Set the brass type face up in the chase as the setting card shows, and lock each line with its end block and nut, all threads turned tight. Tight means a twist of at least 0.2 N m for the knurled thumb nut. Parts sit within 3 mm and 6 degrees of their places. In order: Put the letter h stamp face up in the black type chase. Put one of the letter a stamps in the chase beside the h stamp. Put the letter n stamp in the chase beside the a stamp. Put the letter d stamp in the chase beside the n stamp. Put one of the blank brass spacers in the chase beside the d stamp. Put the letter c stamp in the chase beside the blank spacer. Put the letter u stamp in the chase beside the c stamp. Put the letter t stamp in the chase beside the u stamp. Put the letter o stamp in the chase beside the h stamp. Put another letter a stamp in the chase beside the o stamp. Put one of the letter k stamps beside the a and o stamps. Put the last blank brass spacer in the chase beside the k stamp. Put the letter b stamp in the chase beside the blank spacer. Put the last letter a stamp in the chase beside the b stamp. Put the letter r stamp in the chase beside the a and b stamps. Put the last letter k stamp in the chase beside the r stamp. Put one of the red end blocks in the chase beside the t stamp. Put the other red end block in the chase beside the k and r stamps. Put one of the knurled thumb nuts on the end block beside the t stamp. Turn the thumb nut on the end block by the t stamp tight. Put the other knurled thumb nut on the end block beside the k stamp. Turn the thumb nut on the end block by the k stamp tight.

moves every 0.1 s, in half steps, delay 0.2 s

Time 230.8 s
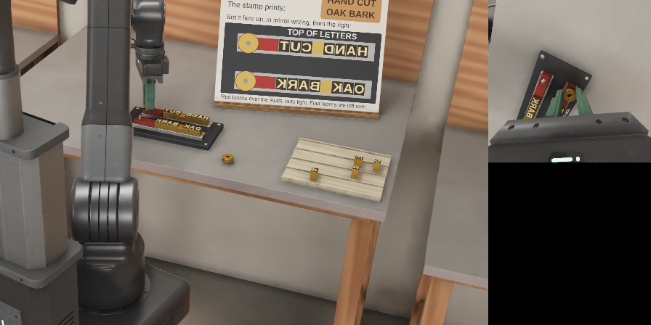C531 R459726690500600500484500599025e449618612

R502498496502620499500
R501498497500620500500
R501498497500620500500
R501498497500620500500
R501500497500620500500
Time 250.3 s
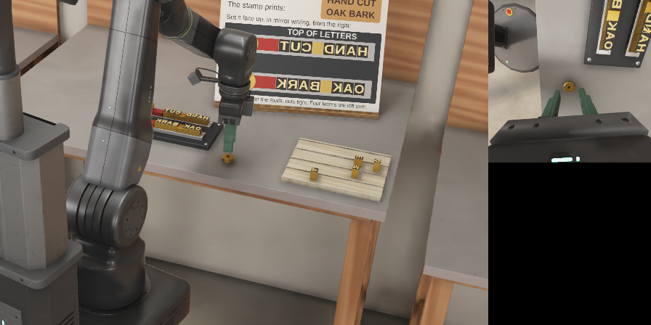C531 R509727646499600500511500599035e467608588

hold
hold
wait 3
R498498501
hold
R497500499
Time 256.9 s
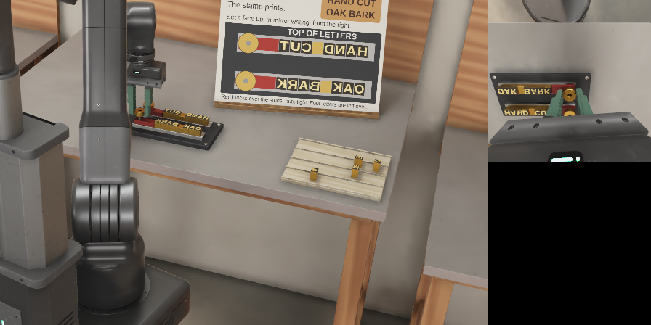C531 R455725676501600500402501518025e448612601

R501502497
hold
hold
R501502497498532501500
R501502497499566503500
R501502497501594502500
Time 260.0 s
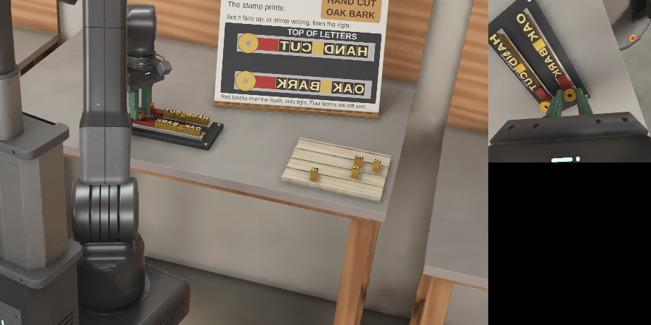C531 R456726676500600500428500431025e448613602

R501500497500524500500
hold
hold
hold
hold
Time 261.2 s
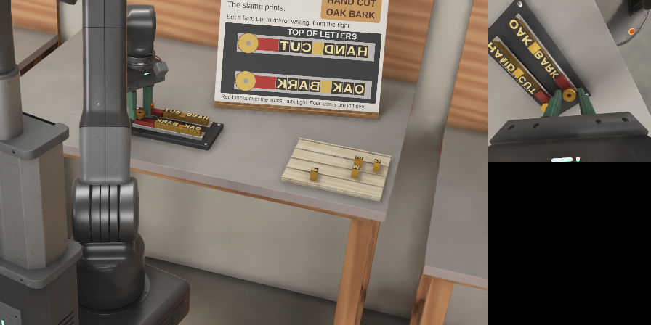C531 R455726676500600500435500424031e448613602

R501500497500380500500
R502498499500380500500
R501498497500380500500
R501498497500380500500
R499500498500380500500
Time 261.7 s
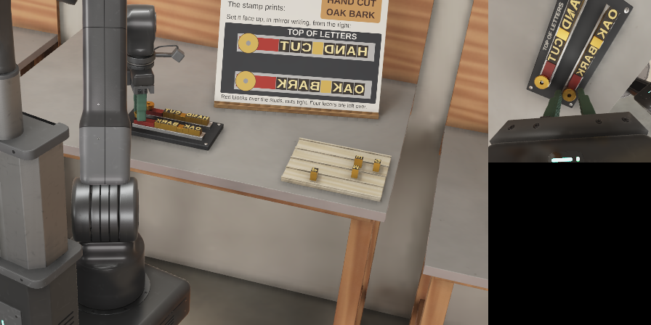C531 R456726676500600500538500407031e448613602

R500498500500380500500
R502498499500380500500
R501498497500380500500
R501500497499380498500
R501500497499380498500
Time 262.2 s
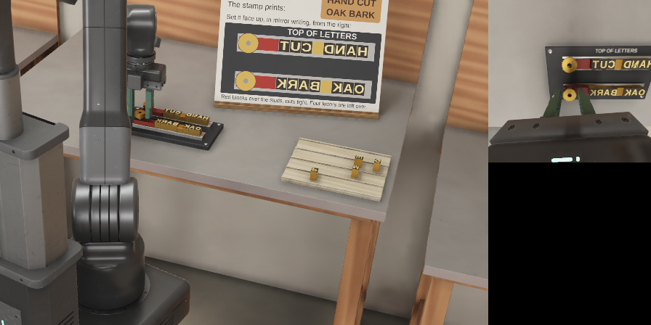C531 R456726676500600500600500492031e448613602

R501498497500380500500
R501498497500380500500
R502498499500380500500
R500500500500380500500
R499498498500382500500
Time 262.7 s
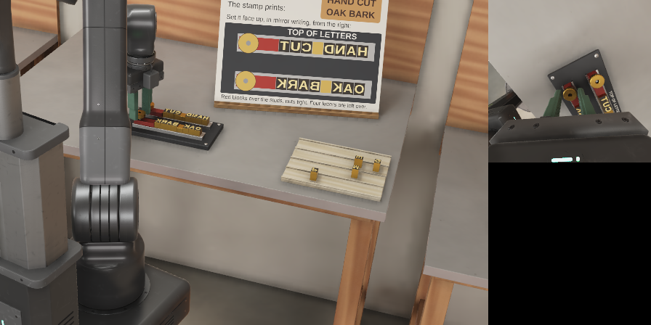C531 R456726676500600500552500586031e448613602

R501498497500382500500
R501498497500380500500
R502500499500380500500
R501500497500386500500
R501498497500396500488
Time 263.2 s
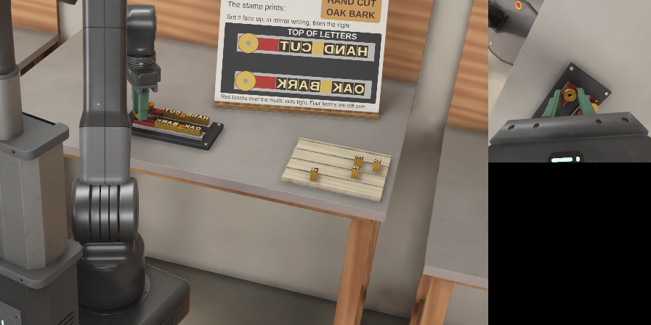C531 R455726676500600500447500585031e448613602

R501498497500422500500
R502498499501452502500
R502498499501478502500
hold
R502498499500500500492
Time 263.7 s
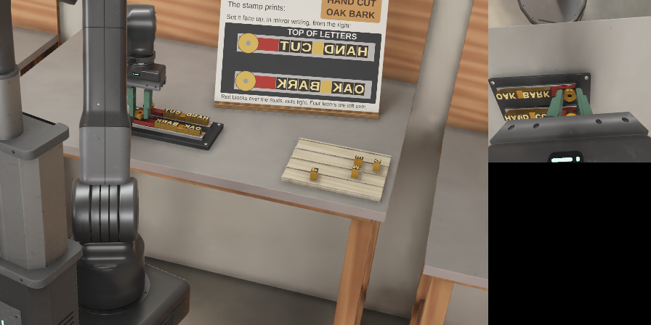C531 R455726676500600500402500521025e448613602

hold
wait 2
R502498499500532500500
R502498499502566499500
R502498499502594499500
R502498499500612500500
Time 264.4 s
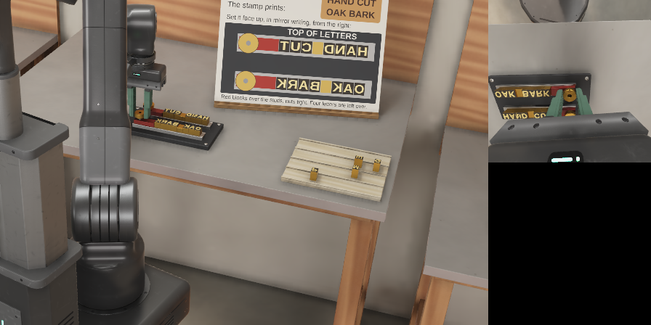C531 R455726676500600500404500526024e448613602

R502498499500618500500
R502498499500620500500
R502498499500620500500
R503498498500620500500
R502498496500620500500
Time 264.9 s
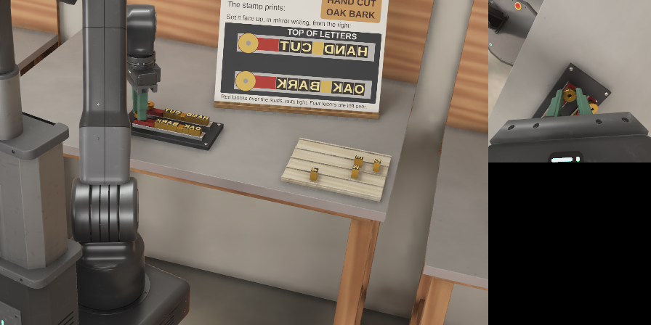C531 R455726676500600500469500595024e448613602

R502498496500620500500
R502498496500620500500
R502498496500620500500
R502498496500620500500
R502498496500620500500
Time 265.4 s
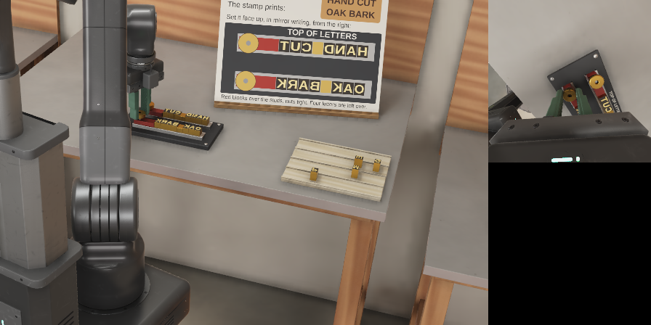C531 R455726677500600500571500571024e448613602

R501498494500620500500
R501498494500620500500
R501498494500620500500
R500498496500620500500
R500498496500620500500
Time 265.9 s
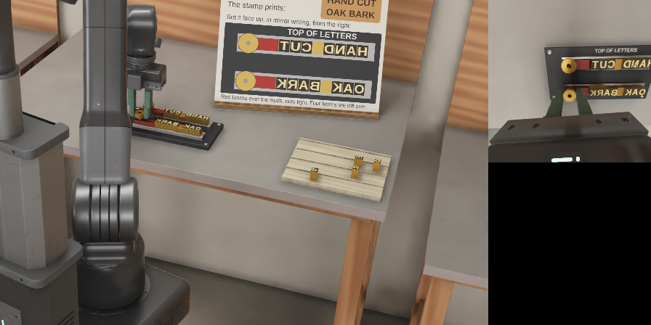C531 R456726677500600500595500469024e448613602

R500498496500620500500
R500498496500620500500
R500498496500620500500
R500498496500620500500
R498498497500618500500
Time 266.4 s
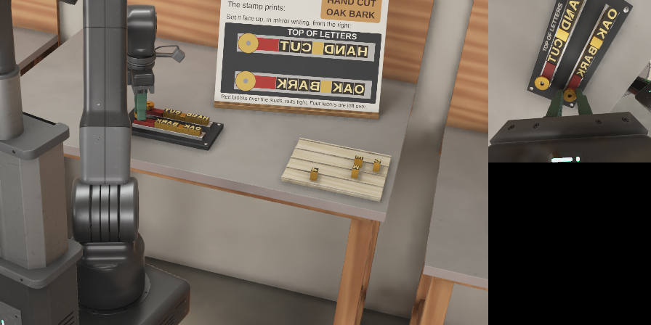C531 R456726676500600500515500401024e448613602

R499498498500614500500
R499498498501604502510
R499498498501578502507
R499498498500548500500
R499498498500524500500
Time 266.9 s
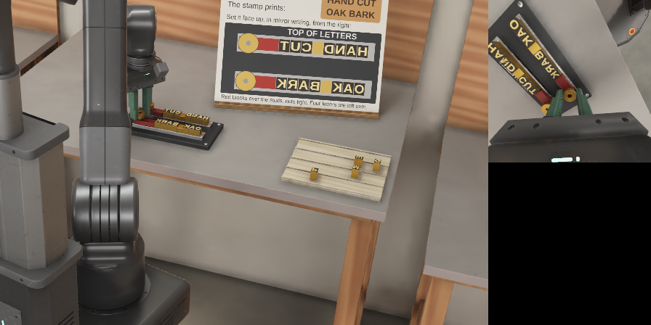C531 R456726676500600500422500438024e448613602

hold
hold
hold
hold
hold
R501500497500468500500
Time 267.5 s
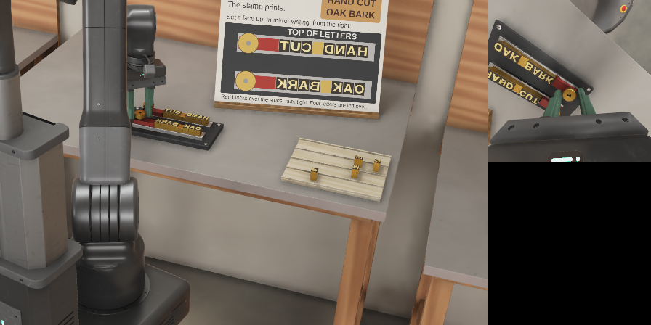C531 R455726676500600500410500457031e448613602

R501500497500432500500
R502498499500406500500
R502498499500390500500
R501498497500382500500
R501500497500380500500
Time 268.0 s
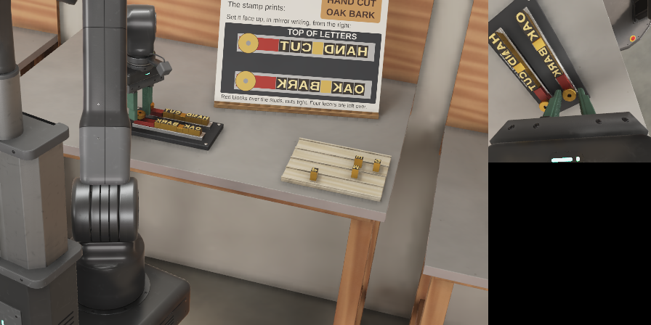C531 R455726676500600500443500418031e448613602

R501498497500380500500
R502498499500380500500
R501498497500380500500
R501500497500380500500
R499498498500380500500
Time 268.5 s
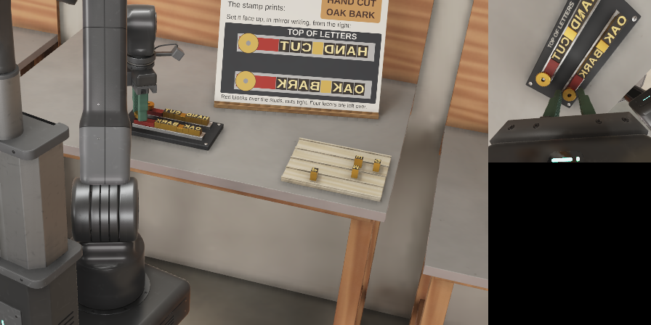C531 R456726676500600500548500412031e448613602

R500498500500380500500
R502498499500380500500
R501500497500382500500
R501500497500382500500
R501498497500380500500
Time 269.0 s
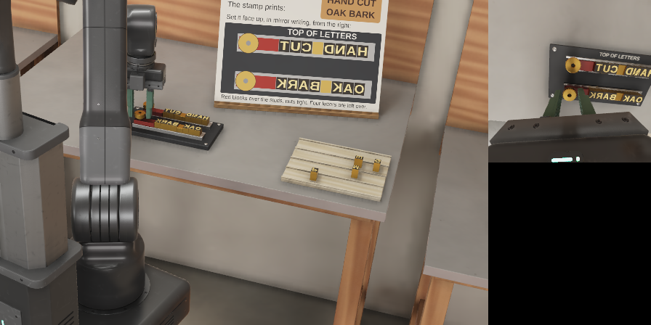C531 R456726676500600500600500503031e448613602

R502498499500380500500
R502498499502380499500
R501500497502380499500
R501498497500380500500
R499498498500380500500
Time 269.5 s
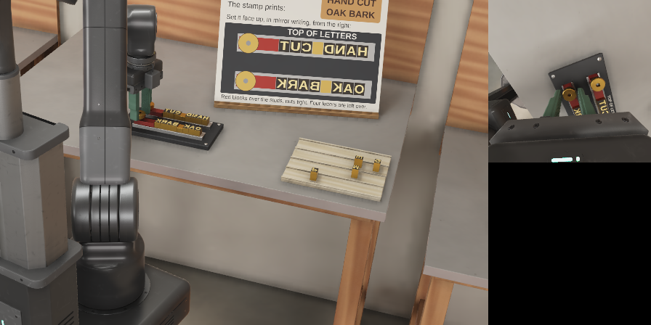C531 R456726676500600500542500591031e448613602

R499498498500380500500
R501498497500380500500
R502498499500382500500
R502500499500386500500
R501500497500396500488
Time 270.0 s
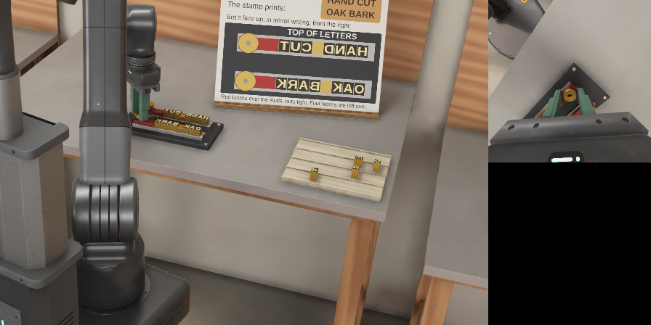C531 R455726676500600500438500579031e448613602

R501498497500422500500
R501498497502452499500
R501498497503478501500
R501498497500492500500
hold
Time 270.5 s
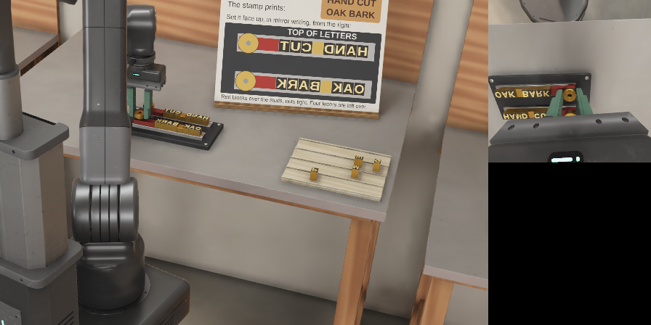C531 R455726676500600500402500519025e448613602

R501498497500500500492
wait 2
R501500497500534500500
R501500497500568500500
R501500497500594500500
R501500497500610500500
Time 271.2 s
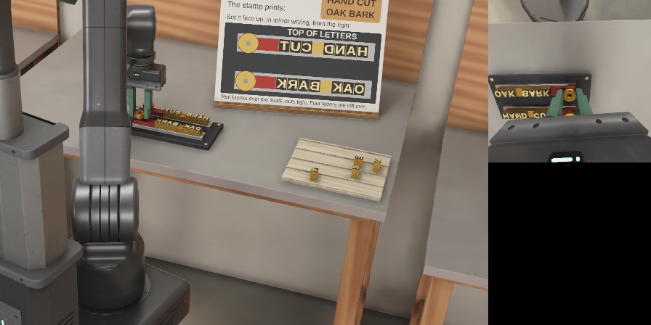C531 R455726676500600500404500526025e448613602

R501500497501618502500
R501500497501620502500
R501500497500620500500
R501500497500620500500
R501500497500620500500
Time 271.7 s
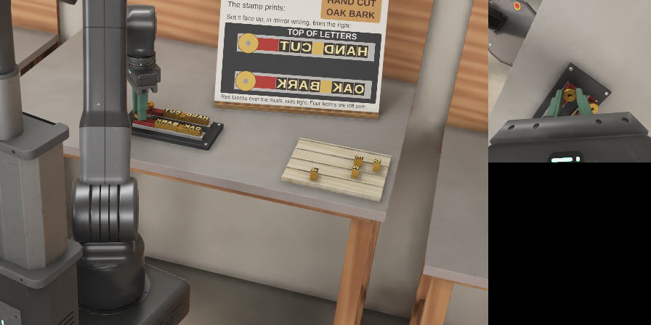C531 R455726676500600500469500595025e448613602

R501498497500620500500
R502500496500620500500
R502500496500620500500
R502500496500620500500
R501500497500620500500
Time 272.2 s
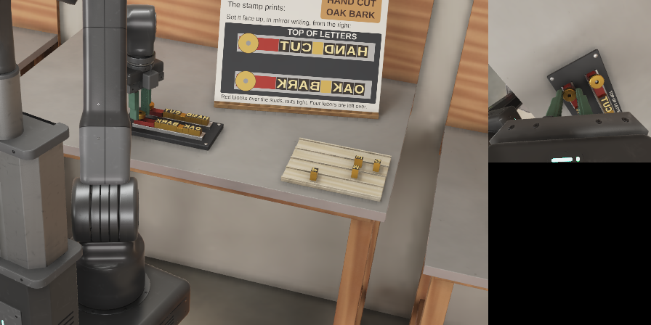C531 R455727677500600500571500571025e448613602

R501500497500620500500
R501498497500620500500
R501498497500620500500
R500500496500620500500
R500500496500620500500
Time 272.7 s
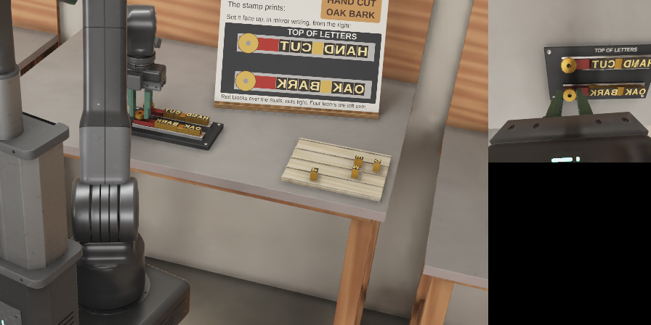C531 R456727677500600500595500469025e448613602

R501500497500620500500
R501500497501620502500
R501498497501620502500
R501498497500620500500
R501498497500618500500
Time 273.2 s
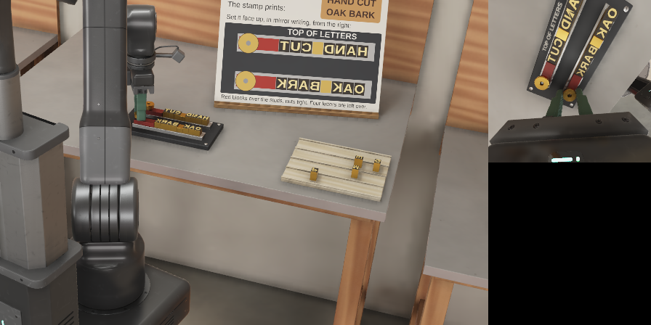C531 R456727676500600500515500401025e448613602

R501498497500614500500
R501498497500604500510
R501498497500578500506
R501498497500548500500
R501498497500522500500
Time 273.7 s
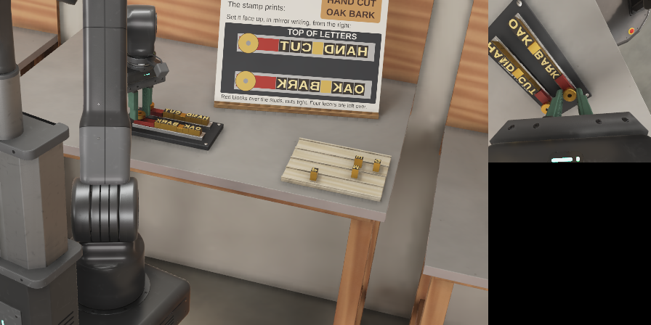C531 R456727676500600500422500438025e448613602

hold
hold
R499500498500500500500
hold
hold
R502498499
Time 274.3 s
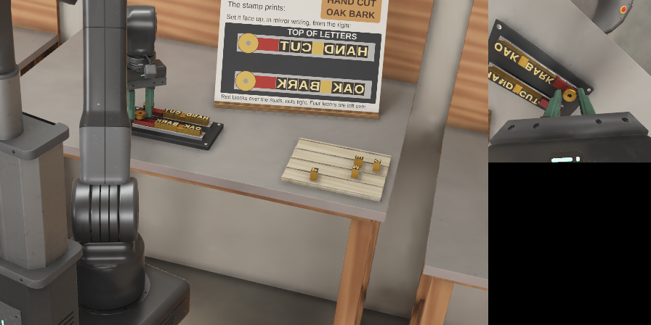C531 R455727676500600500410500457031e448613602

hold
R501498497500496500500
R501498497500468500500
R501498497502436499500
R502500499500408500500
R501500497500390500500
R502498499500382500500
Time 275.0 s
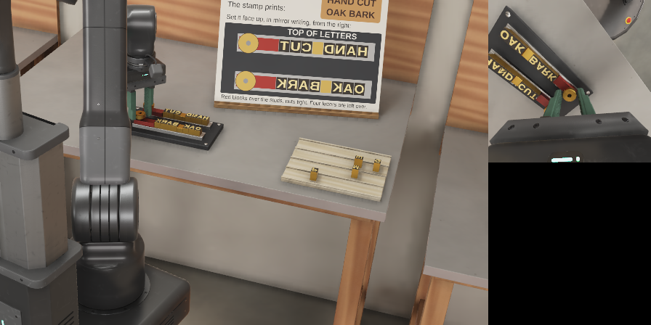C531 R456727676500600500422500437031e448613602

R501498497500380500500
R499498498500380500500
R499498498500380500500
R501498497500380500500
R502500499500380500500
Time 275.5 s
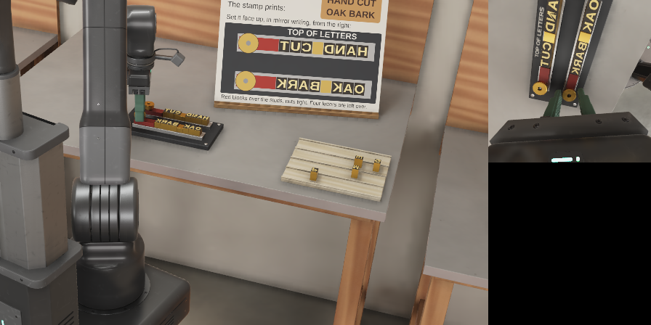C531 R455727676500600500517500401031e448613602

R502500499500382500500
R501498497500382500500
R501498497500380500500
R501498497500380500500
R502500499500380500500
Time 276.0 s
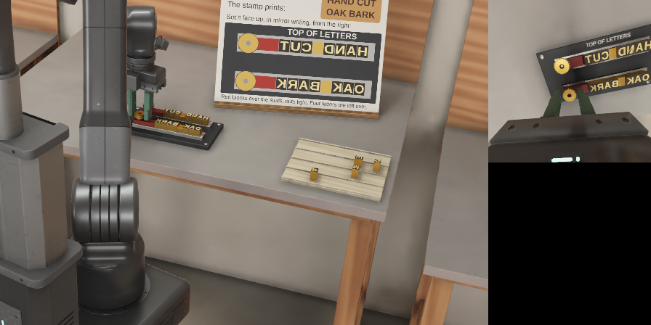C531 R456727676500600500595500470031e448613602

R502498499500380500500
R499498498500380500500
R499498498500380500500
R501500497502380499500
R501500497502380499500
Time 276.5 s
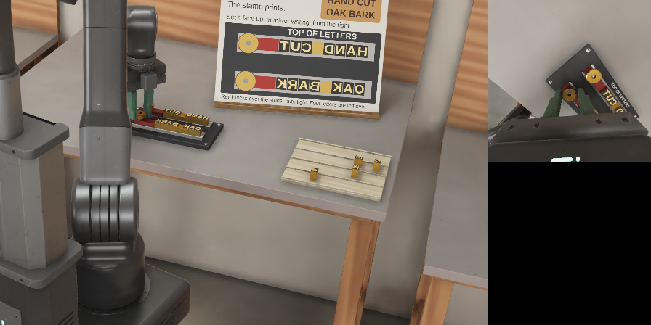C531 R456727676500600500570500572031e448613602

R501498497500380500500
R502498499500380500500
R502498499500380500500
R501498497500382500500
R501498497500386500500
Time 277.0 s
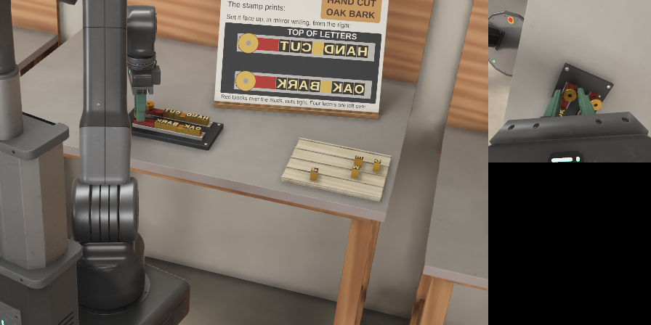C531 R456727676500600500467500594031e448613602

R501500497502396499488
R501500497502422499500
R499498498500452500500
R500498500500478500500
hold
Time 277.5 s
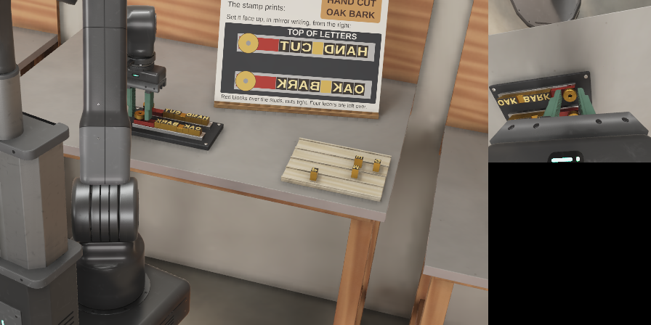C531 R456727676500600500404500528031e448613602

hold
R502498499500500500492
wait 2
R502498499500532500500
R502498499500566500500
R502498499500594500500
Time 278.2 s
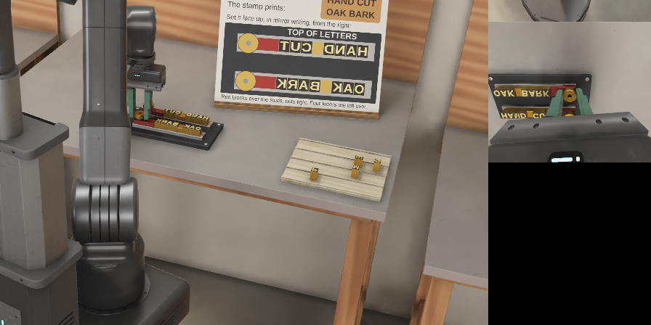C531 R455727676500600500402500518025e448613602

R502498499500612500500
R502498499502620499500
R502498499502622499500
R502498499500620500500
R503498498500620500500
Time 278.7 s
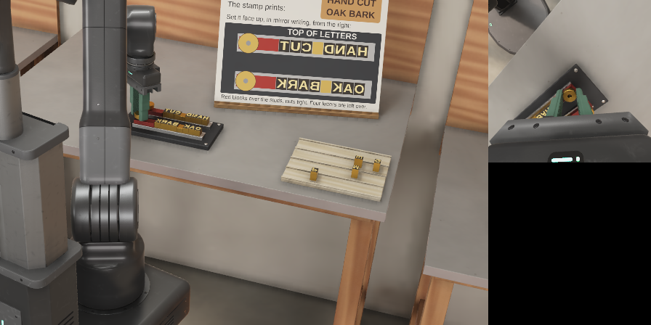C531 R455727676500600500448500586025e448613602

R503498498500620500500
R502498496500620500500
R502498496500620500500
R502498496500622500500
R502498496500622500500
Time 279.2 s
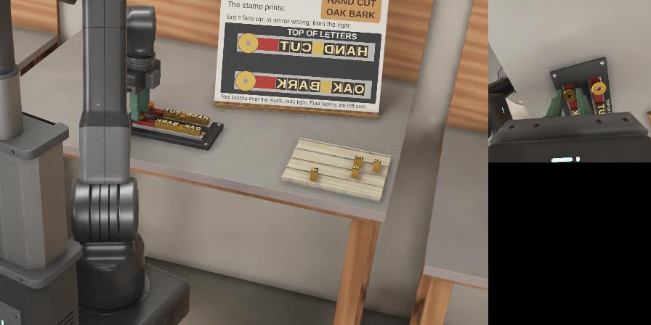C531 R455727677500600500553500585025e448613602

R501498494500620500500
R501498494500620500500
R501498494500620500500
R501498494500620500500
R500498496500620500500
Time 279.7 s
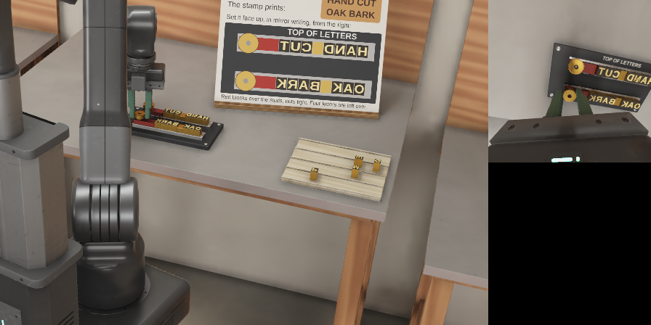C531 R456727677500600500600500490025e448613602

R500498496500620500500
R500498496500620500500
R500498496500620500500
R500498496500620500500
R498498497501620502500
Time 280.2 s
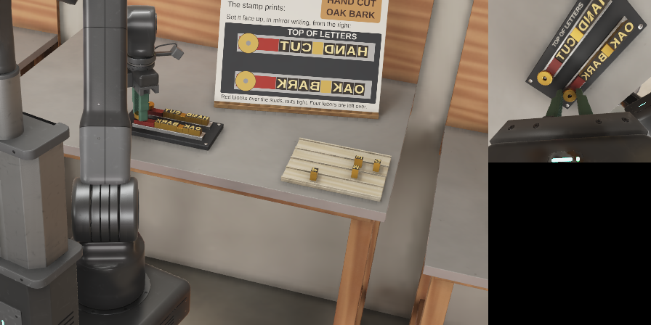C531 R456727677500600500537500407025e448613602

R498498497501620502500
R499498498500614500500
R499498498500604500510
R499498498501578502507
R499498498501548502500
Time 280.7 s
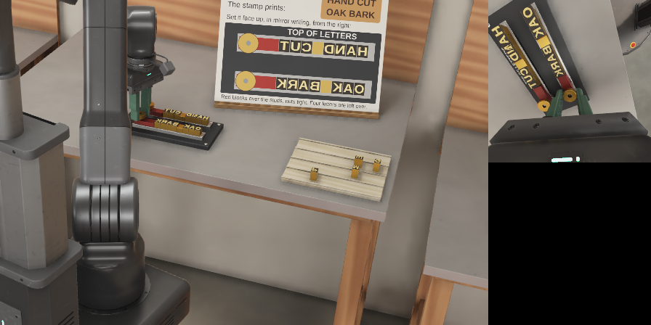C531 R456727676500600500435500424025e448613602

R501498497500522500500
hold
hold
R501500497500500500500
hold
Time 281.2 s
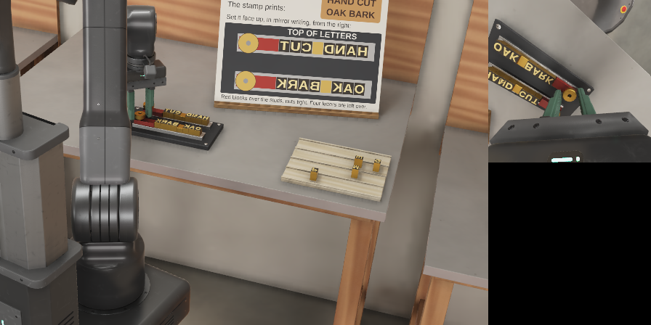C531 R456727676500600500410500457032e448613602

hold
R500498500
hold
R501498497500496500500
R501498497500468500500
R501498497500436500500
R501498497500408500500
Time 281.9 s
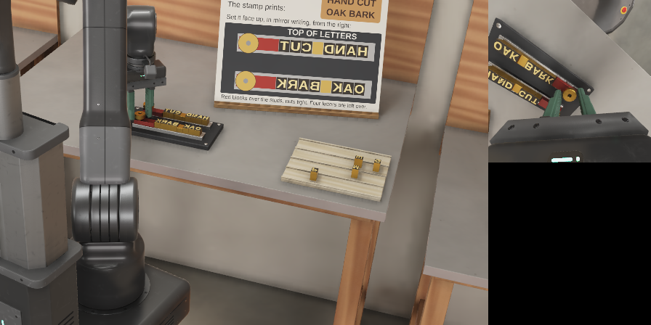C531 R455727676500600500412500453032e448613602

R501498497500390500500
R502498499501382502500
R502500499501380502500
R502500499500380500500
R499498498500380500500
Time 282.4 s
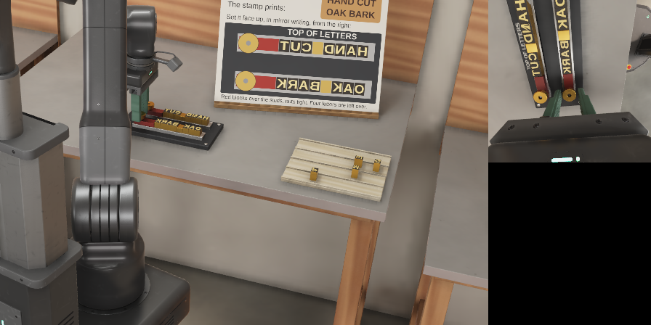C531 R456727676500600500484500401032e448613602

R499498498500380500500
R501498497500380500500
R501498497500380500500
R501498497500380500500
R502498499500380500500
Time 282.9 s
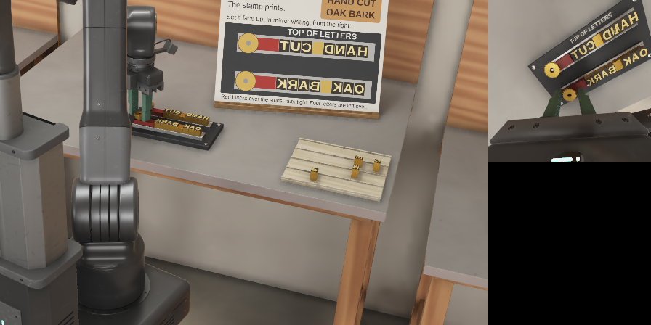C531 R455727676500600500581500441032e448613602

R502500499500380500500
R501500497500380500500
R501498497500380500500
R501498497500380500500
R501498497500382500500
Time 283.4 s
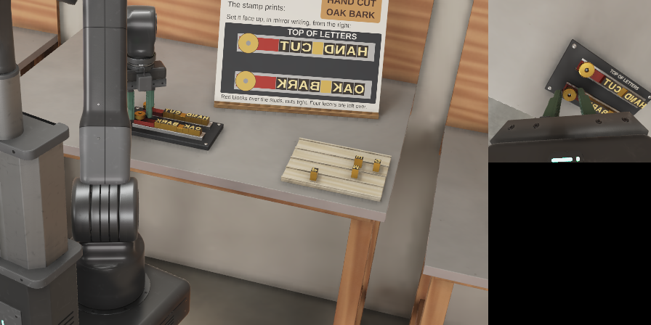C531 R456727676500600500589500546032e448613602

R499500498500386500500
R500498500500396500481
R502498499500422500500
R501498497500452500500
R501500497503478501500
